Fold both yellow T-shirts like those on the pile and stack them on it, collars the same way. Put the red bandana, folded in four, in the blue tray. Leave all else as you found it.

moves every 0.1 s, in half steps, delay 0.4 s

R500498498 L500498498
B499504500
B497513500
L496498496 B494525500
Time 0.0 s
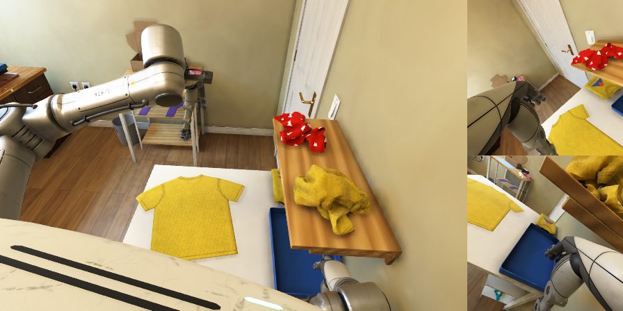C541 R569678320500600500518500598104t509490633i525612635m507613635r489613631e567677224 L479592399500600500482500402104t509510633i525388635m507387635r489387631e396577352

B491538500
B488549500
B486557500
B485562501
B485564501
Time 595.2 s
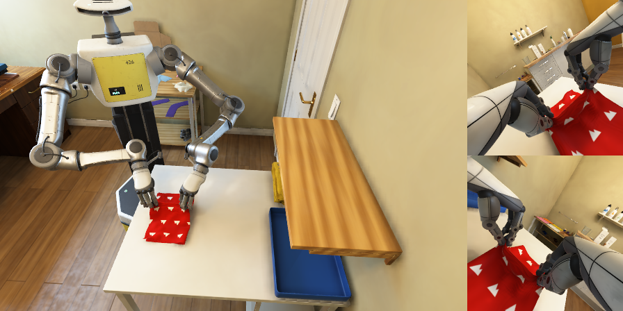C541 R428707412517595475524471407000t517541635i526554636m507557635r489552631e324669439 L460707412481595477529528591000t518454634i526441637m507440634r489447631e506660529

R498472502492496498500t506541478 L498474504492502504500t505462479i492528487m499509495r500501500
R498468502488496497500t506541478e494486490 L500470504490502504500t505462479
R496466502488496495500t506541478e495484488 L500466504488502503500t505462479
R496462502486494495500t506541478 L498464504488502503500t505462479
R496460504486494495500t506541478 L498462504486502503500t505462479
R496458504484494495500t506541478 L500458504484500503500t505462479
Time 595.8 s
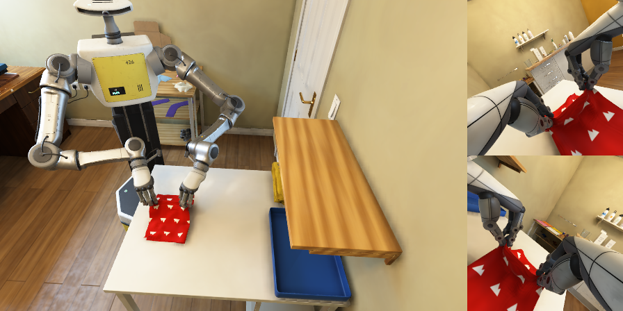C541 R428703412519594472525467409000t517541635i526554636m507557635r489552631e324668438 L460703412480594473529532590000t518454634i527442637m507441635r489448632e507660531

R498458502484494495500t506541478 L498458506484500505500t505462479
R498460502482492495500t506541478 L500460506484502505500t505462478m499510495
R496462502482492495500t506541478e488482489 L500462504482502505500t505462478
R496464502482492493500t506541478e486482489 L500464504482502505500t505462478
R496466500482492493500t506541478 L498466506482502505500t505462479
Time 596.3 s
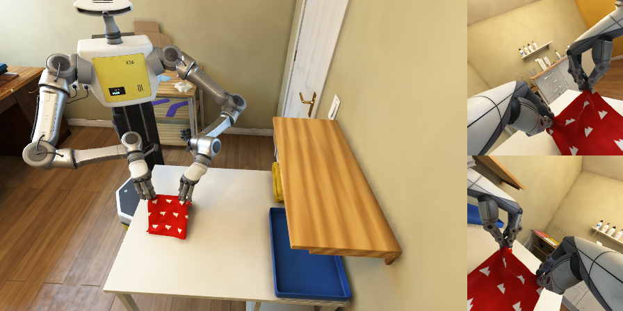C541 R428694412524590462527457414000t517541635i526554636m507556635r489552631e321665436 L460695412477590464530542586000t518454634i527442637m506441634r489448631e508660535

R494472500484490493500t506541478 L496468506484500503500t505462479
R494474498488484493500t506541478 L494472508486492503500t505462479
R492474496492480494500t506541478 L494474508488486503500t505462479
R492476496492478494500t506541478 L491476512490482502500t505462478i491528486
R492478494492480494500t506541478e460470488 L491476512490482502500t505462478
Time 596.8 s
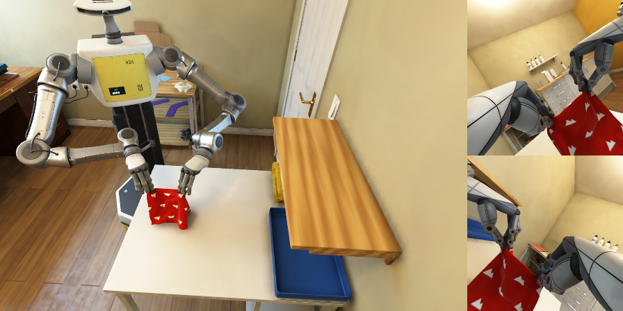C541 R428684412531581451531443424000t517541635i526554636m507556635r489552631e318661434 L461685412472582451528556578000t518453634i527442637m505442634r489448631e509662540

R492480494494480494500t506541478 L489480514490480502500t505462478
R492480492494480494500t506541478 L489482516490482502500t505463478
R492484492494482496500t506541478 L487484517492482502500t505463478
R494486492494484496500t506541478 L489486518492484502500t505463478
R494488494494484496500t506541478 L489488516492484502500t505463479
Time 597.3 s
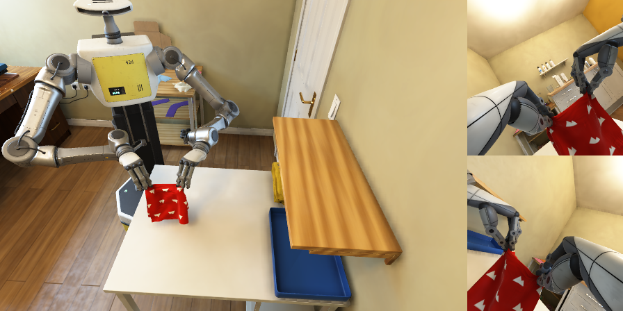C541 R427677411544574449539433437000t517541635i526554636m507556635r489552631e309656431 L459677414476575438518566573000t518453634i527441637m505442634r489448631e499676546

R494492494496484496500t506541478 L489490514494486502500t505463479
R494494494496486496500t506541478 L489492514494488502500t505463479
R496496496496490496500t506541478 L491494514494490500500t505463479
R496496498496492496500t506541478 L493494512496492500500t505463479
R496498498498494498500t506541478 L498496508498494500500t505463479
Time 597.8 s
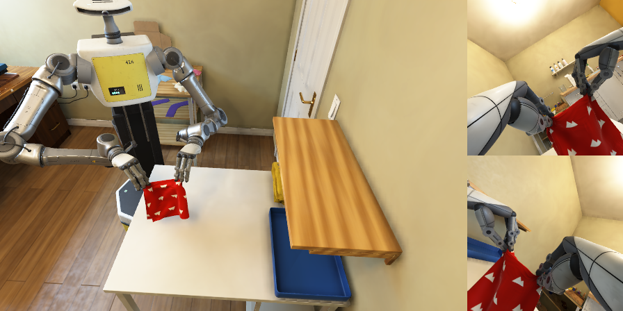C541 R426673408554570453546428447000t517541635i526554636m507556635r489552631e301651430 L457673418485570430506572570000t518452634i527441637m505442634r489448631e483691549

Rt506541478 L498498504t505463479
Rt506541478 Lt505463479
Rt506541478 Lt505463479
Rt506541478 Lt505463479
Rt506541478 Lt505463479
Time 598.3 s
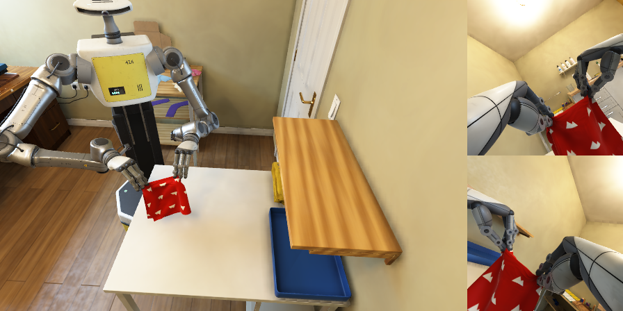C541 R425672407560567456548426453000t517541635i526554636m507556635r489552631e296650431 L456672420491567426500574567000t518452634i527441637m505442634r489448631e473697551

R500496502t506541478 Lt505463479
R502496504t506541478e504492494 Lt505463479
Rt506541478 Lt505463479
Rt506541478 Lt505463479
Rt506541478 Lt505463479
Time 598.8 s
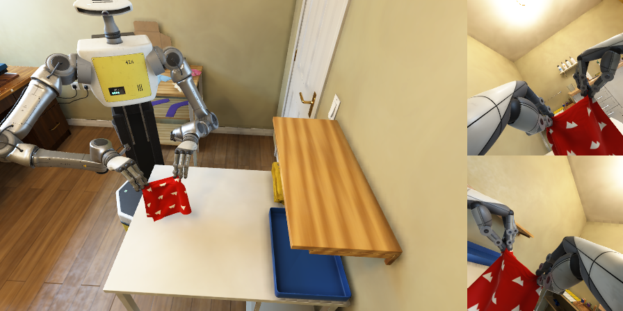C541 R425672407560567456548426453000t517541635i526554636m507556635r489552631e296650431 L456672420491567426500574567000t518452634i527441637m505442634r489448631e473697551

Rt506541478 Lt505463479
Rt506541478 Lt505463479
Rt506541478 Lt505463479
Rt506541478 Lt505463479
Rt506541478 Lt505463479
Rt506541478 Lt505463479e510494498
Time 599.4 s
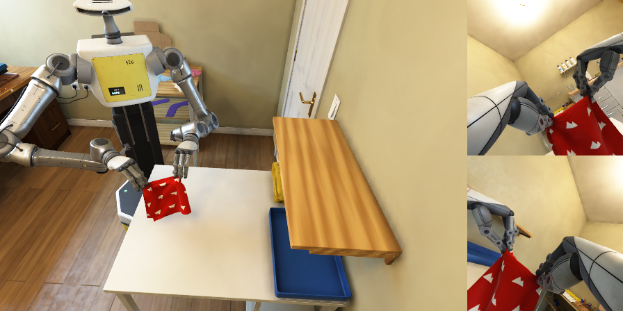C541 R426672407560567456548426453000t517541635i526554636m507556635r489552631e296649431 L456672420491567426500574567000t518452634i527441637m505442634r489448631e473697551

Rt506541478 Lt505463479e538478502
Rt506541478 Lt505463479e568462503
Rt506541478 L500498502t505463479e580450502
Rt506541478 Lt505463479e578444498
Rt506541478 Lt505463479e574440495
R498498502t506541478 Lt505463479e572436491
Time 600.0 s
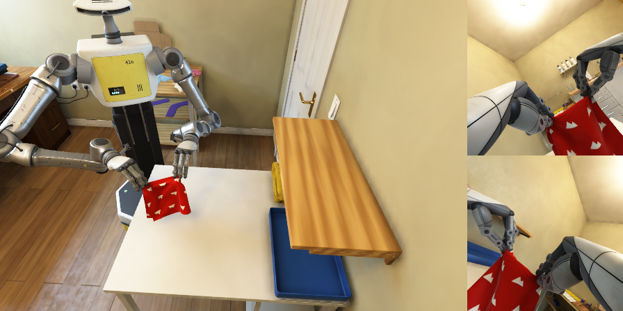C541 R426672407560567456548426453000t517541635i526554636m507556635r489552631e296649431 L456672420491567426500574567000t518452634i527441637m505442634r489448631e476695551

Rt506541478 L498498502t505463479e569432487
Rt506541478 Lt505463479e565428485
Rt506541478 L500498502500502502500t505463479e557430483
Rt506541478 Lt505463479e537452488
Rt506541478 Lt505463479
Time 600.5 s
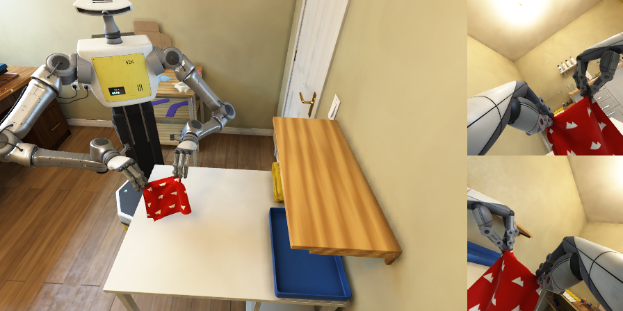C541 R426672407560567456548426453000t517541635i526554636m507556635r489552631e296649431 L456672420492567426499574567000t518452634i527441637m505442634r489448631e495681551

Rt506541478 Lt505463479
Rt506541478 Lt505463479
Rt506541478 Lt505463479
Rt506541478 L498498502t505463479
Rt506541478 Lt505463479
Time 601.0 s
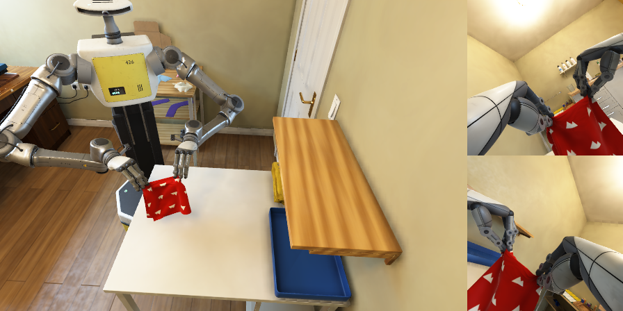C541 R426672407560567456548426453000t517541635i526554636m507556635r489552631e296649431 L456672420491567426499574567000t518452634i527441637m505442634r489448631e507668548

Rt506541478 Lt505463479
Rt506541478 Lt505463479
Rt506541478 Lt505463479 B500497503
Rt506541478 Lt505463479 B500488511
Rt506541478 Lt505463479 B500476522
Rt506541478 Lt505463479 B501465533
Rt506541478 Lt505463479 B501455542
Rt506541478 Lt505463479 B502446551
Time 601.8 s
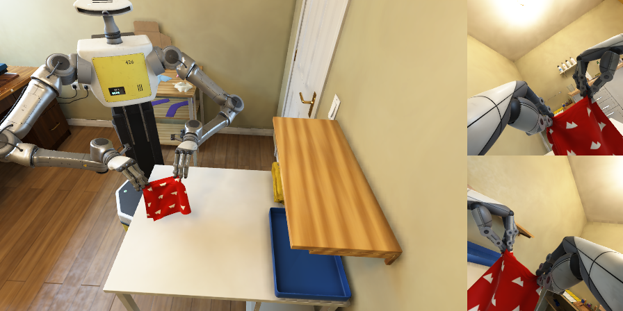C541 R426672407561567457548426454000t517541635i526554636m507556635r489552631e296649430 L456672420491567426499574567000t518452634i527441637m505442634r489448631e506668548

Rt506541478 Lt505463479 B502439558
Rt506541478 Lt505463479 B503434562
Rt506541478 Lt505463479 B503432564
Rt506541478 Lt505463479 B503432565
Rt506541478 Lt505463479 B503434563
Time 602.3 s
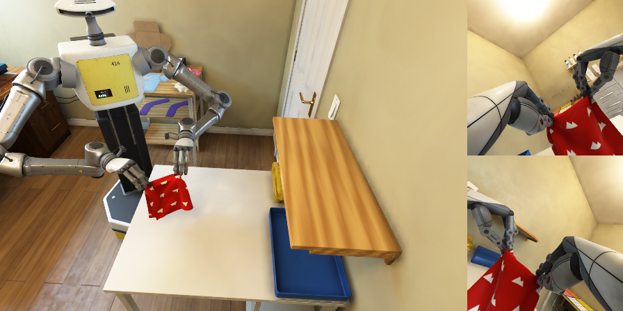C541 R427672407566567466555426461000t517541635i526554636m507556635r489552631e295649414 L455672425502567425489574566000t518452634i527441637m505442634r489448631e489668557

Rt506541478 Lt505463479 B503438559
Rt506541478 Lt505463479 B502444553
Rt506541478 Lt505463479 B502452546
Rt506541478 Lt505463479 B501462536
Rt506541478 Lt505463479 B500473526
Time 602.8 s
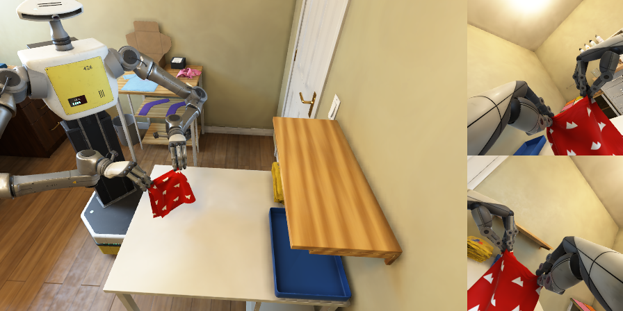C541 R430672408572567480561426473000t517541635i527554636m507556635r489552631e300649384 L453672431517567427476574562000t518452634i527441637m505442634r489448631e456668568

Rt506541478 Lt505463479 B500484515
Rt506541478 Lt505463479 B501492507
Rt506541478 Lt505463479 B502490509
R500498502t506541478 Lt505463479 B505480519
Rt506541478 Lt505463479 B508468531
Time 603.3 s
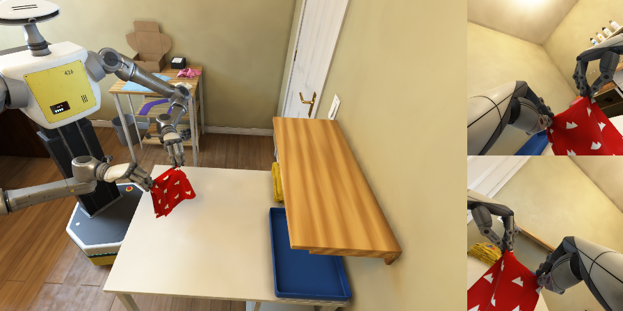C541 R431672408574567492565426483000t517542635i527554636m507556635r489552631e307649366 L451672434528567431466574558000t518452634i527441637m505442634r489448631e433668571

Rt506541478 Lt505463479 B511457541
Rt506541478 Lt505463479 B514448549
Rt506541478 Lt505463479 B516441555
Rt506541478 Lt505463479 B518437560
Rt506541478 Lt505464479 B519435563
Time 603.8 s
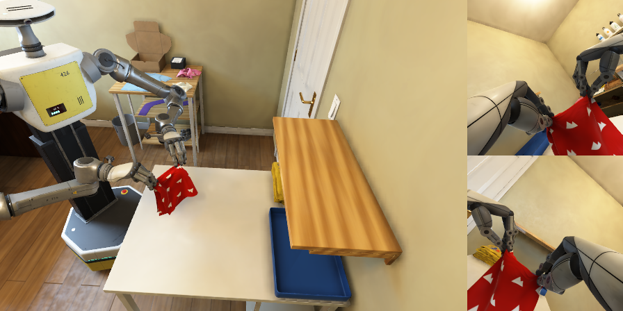C541 R434672409574567497566426488000t517542635i527554636m507556635r489552631e312649358 L452672436533566433462574555000t518452634i527441637m505442634r489448631e425668570

Rt506541478 Lt505464479 B519435563
Rt506541478 Lt505464479 B517437560
Rt506541478 Lt505464479 B516441556
Rt506541478 Lt505464479 B514448550
Rt506541478 Lt505464479 B512456542
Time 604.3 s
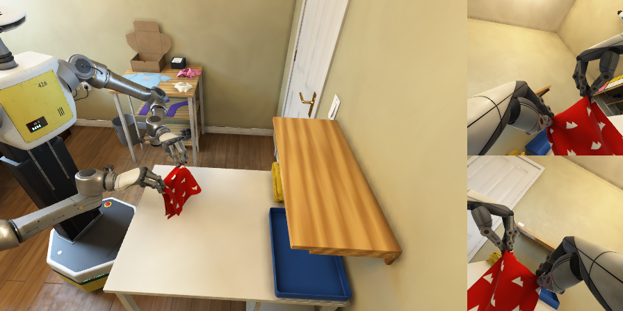C541 R443672406574567513567426502000t517542635i527554636m507556635r489552631e333649332 L454672436546567442452574546000t518452634i527441637m505442634r489448631e401668563

Rt506541478 Lt505464479 B509466532
Rt506541478 Lt505464479 B506477522
Rt506541478 Lt505464479 B503489510
Rt505541478 Lt505464479 B505495504
Rt505541478 Lt505464479 B515494505
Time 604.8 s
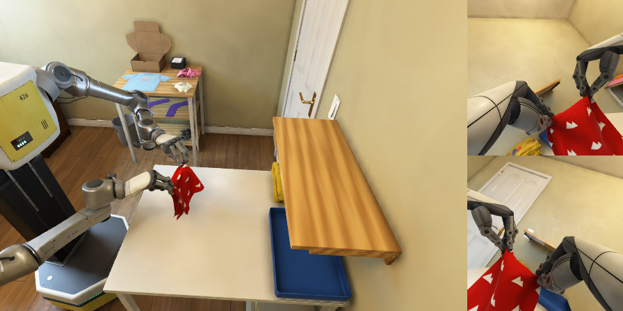C541 R450672405570567526566426514000t517542635i527554636m507556635r489552631e357649312 L456672437556567451444574537000t518452634i527441637m505442634r489448631e379668552

Rt505541478 Lt505464479 B528488509
Rt505541478 Lt505464479 B539483512
Rt505541478 Lt505464479 B545479514
Rt505541478 Lt505464479 B546479515
Rt505541478 Lt505464479 B543480514
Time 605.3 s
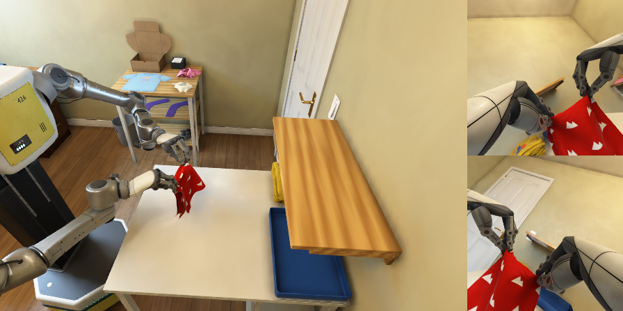C541 R453671406569566528565425517000t517542635i527554636m507556635r489552631e365649307 L458671438558566453443575535000t518452634i527441637m505442634r489448631e376668548

Rt505541478 Lt505464479 B536484512
Rt505541478 Lt505464479 B525489508
Rt505541478 Lt505464479 B512495504
Rt505540478 Lt505464479
Rt505540478 Lt505464479
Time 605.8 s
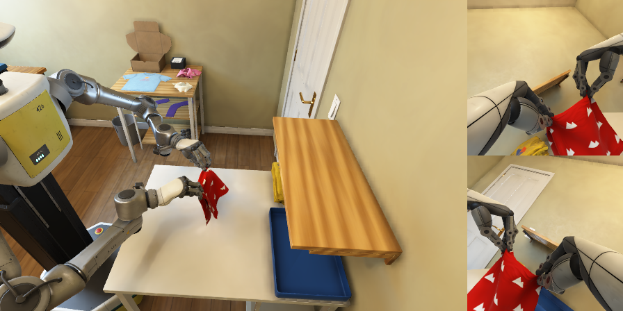C541 R478672399567567532564426520000t517542635i527554636m507556635r489552631e392649298 L481672432560567456441574532000t518452634i527441637m505442634r489448631e391668539

Rt505541478 Lt505464479
Rt506541478 Lt505464479
Rt505541478 Lt505464479
Rt505541478 Lt505464479
Rt505541478 Lt505464479
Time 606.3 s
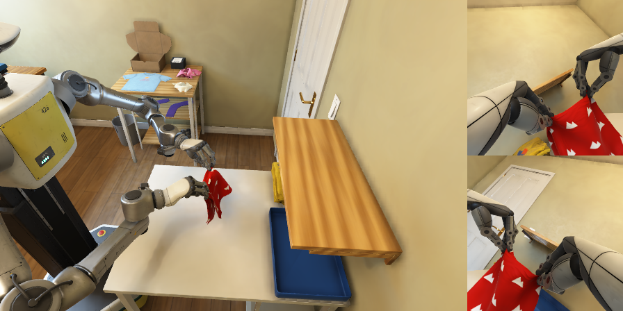C541 R481671399567566533564426520000t517542634i527554636m507556635r489552631e400649296 L484672432561566457441574531000t518452634i527441637m505442634r489448631e396668537

Rt505541478 Lt505464479
Rt505541478 Lt505464479
Rt505541478 Lt505464479
Rt505541478 Lt505464479
Rt505541478 Lt505464479
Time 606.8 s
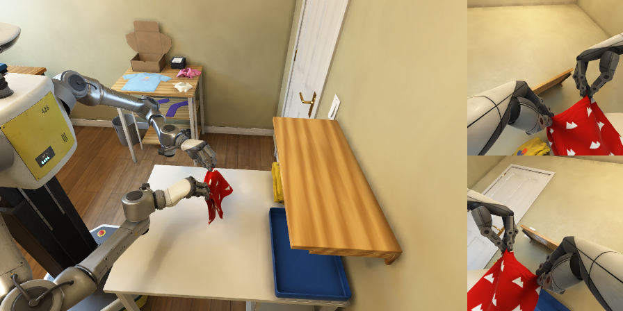C541 R482672399567567533564426520000t517542635i527554636m507556635r489552631e400649296 L485672432561567457441574531000t518452634i527441637m505442634r489448631e396668537

Rt505541478 Lt505464479
Rt505541478 Lt505464479
Rt505541478 Lt505464479
Rt505541478 Lt505464479
Rt505541478 Lt505464479
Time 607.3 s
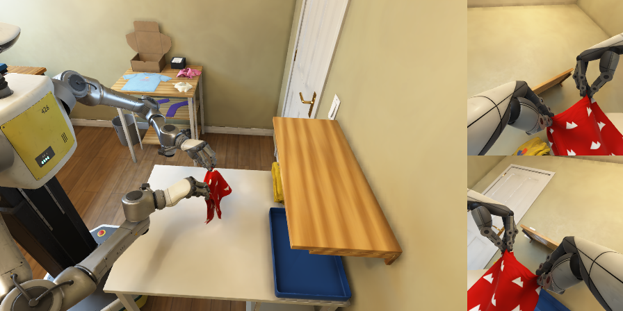C541 R482672399567567533564426520000t517542635i527554636m507556635r489552631e400649296 L485672432561567457441574531000t518452634i527441637m505442634r489448631e396668537

Rt505541478 Lt505464479
Rt505541478 Lt505464479
Rt505541478 Lt505464479
Rt505541478 Lt505464479
Rt505541478 Lt505464479
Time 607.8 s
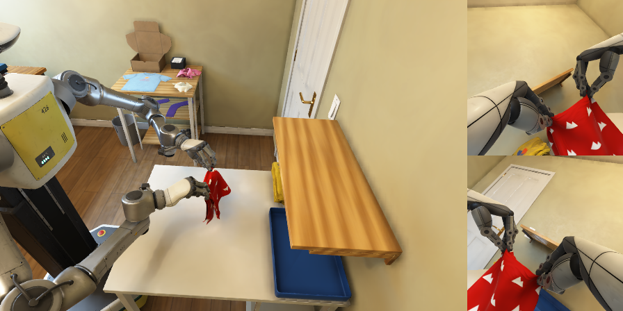C541 R482672399567567533564426520000t517542635i527554636m507556635r489552631e400649296 L485672432561567457441574531000t518452634i527441637m505442634r489448631e396668537

Rt505541478 Lt505464479
Rt505541478 Lt505464479
Rt505541478 Lt505464479
Rt505541478 Lt505464479
Rt505541478 Lt505464479
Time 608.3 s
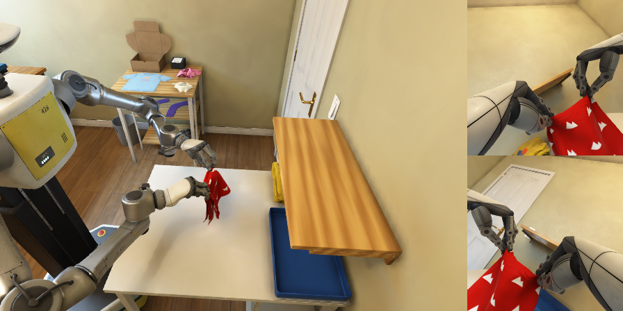C541 R482672399567567533564426520000t517542635i527554636m507556635r489552631e400649296 L485672432561567457441574531000t518452634i527441637m505442634r489448631e396668537

Rt505541478 Lt505464479
Rt505541478 Lt505464479
Rt505541478 Lt505464479
Rt505541478 Lt505464479
Rt505541478 Lt505464479
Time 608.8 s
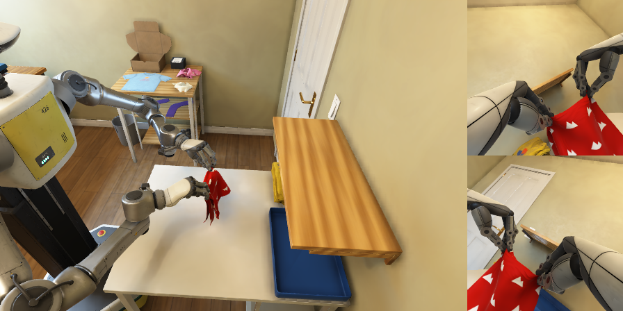C541 R482672399567567533564426520000t517542635i527554636m507556635r489552631e400649296 L485672432561567457441574531000t518452634i527441637m505442634r489448631e396668537

Rt505541478 Lt505464479 B501500500
Rt505541478 Lt505464479 B506500500
Rt505541478 Lt505464479 B517500500
Rt505541478 Lt505464479 B529501501
Rt505541478 Lt505464479 B539501501
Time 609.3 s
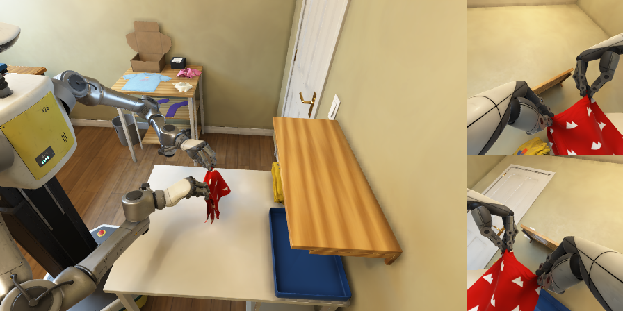C541 R482672399567567533564426520000t517542635i527554636m507556635r489552631e400649296 L485672432561567457441574531000t518452634i527441637m505442634r489448631e396668537

Rt505541478 Lt505464479 B546501501
Rt505541478 Lt505464479 B549500500
Rt505541478 Lt505464479 B548501501
Rt505540478 Lt505464479 B544501501
Rt505540478 Lt505464479 B537501501
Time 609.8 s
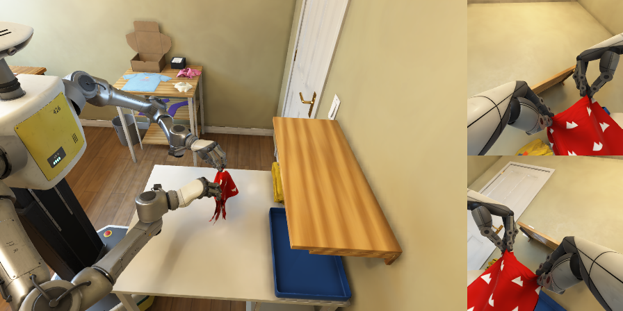C541 R492672399567567533564426520000t517542635i527554636m507556635r489552631e411649296 L495672431561567457441574531000t518452634i527441637m505442634r489448631e406668536

Rt505541478 Lt505464479 B527500500
Rt506541478 Lt505464479 B515500500
Rt505541478 Lt505464479
Rt505540478 Lt505464479
Rt505540478 Lt505464479
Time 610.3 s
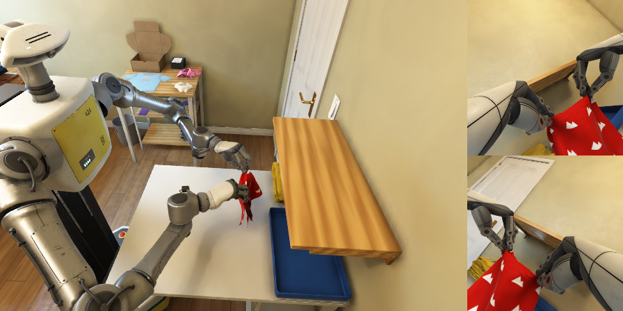C541 R518672397567567533564426521000t517542634i527554636m507556635r489552631e435649294 L521672430561567457440574531000t518452634i527441637m505442634r489448631e429668535

Rt505541478 Lt505464479
Rt506541478 Lt505464479
Rt505541478 Lt505464479
Rt505540478 Lt505464479
Rt505540478 Lt505464479
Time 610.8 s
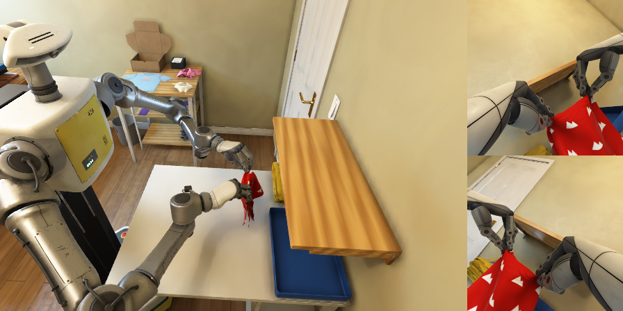C541 R519671397567566533564426521000t517542634i527554636m507556635r489552631e438649294 L522672430561566457441574531000t518452634i527441637m505442634r489448631e433668535

Rt505541478 Lt505464479
Rt506541478 Lt505464479
Rt505541478 Lt505464479
Rt505540478 Lt505464479
Rt505540478 Lt505464479
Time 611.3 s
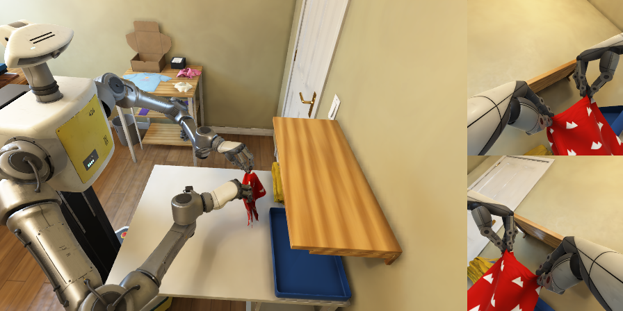C541 R520672397567567533564426521000t517542634i527554636m507556635r489552631e438649294 L522672430561567457441574531000t518452634i527441637m505442634r489448631e433668534

Rt505541478 Lt505464479
Rt506541478 Lt505464479
R498496500t505541478 L498496500t505464479
Rt505540478e504502500 Lt505464479e508502500
Rt505540478e504506498 Lt505464479e510504502
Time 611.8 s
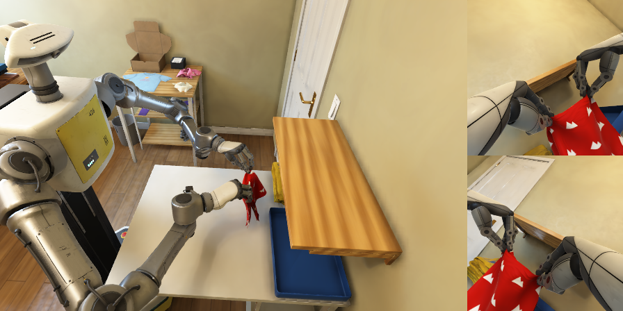C541 R520672397567567533564426521000t517542634i527554636m507556635r489552631e438649294 L523672430561567457441574531000t518452634i527441637m505442634r489448631e433668534

Rt505541478e506508498 Lt505464479e512506505
Rt506541478e508508498 Lt505464479e514504505
Rt505541478e508510496 Lt505464479e516506507
Rt505540478e508510496 Lt505464479e518506507
Rt505540478e510512496 Lt505464479e520508507
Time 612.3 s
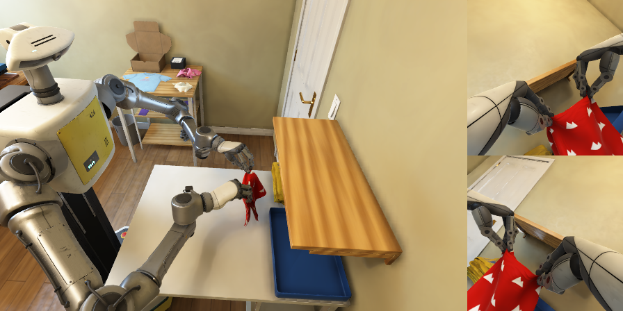C541 R520672397567567533564426521000t517542634i527554636m507556635r489552631e439649293 L523672430561567457441574531000t518452634i527441637m505442634r489448631e434668535

Rt505541478e510512496 Lt505464479e522508507
Rt506541478e510514496 Lt505464479e522510507
Rt505541478e510514496 Lt505464479e522510507
Rt505540478e510514496 Lt505464479e520510507
Rt505540478e510512496 Lt505464479e520510505
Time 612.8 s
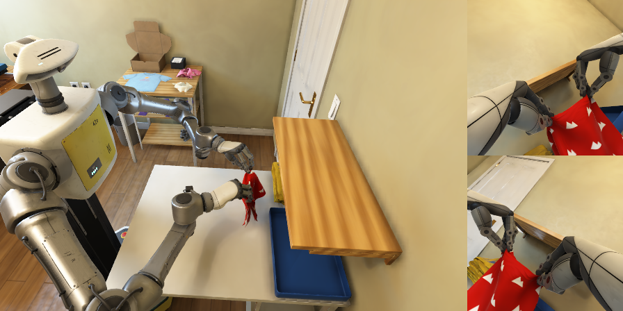C541 R520672397567567533564426521000t517542634i527554636m507556635r489552631e441652292 L523672430561567457441574531000t518452634i527441637m505442634r489448631e438670537

Rt505541478e508514498 Lt505464479e518510505
Rt506541478e508514498 Lt505464479e516510503
Rt505541478e506512498 Lt505464479e516510503
Rt505540478e506512498 Lt505464479e516510503
Rt505540478e506512498 Lt505464479e516510503
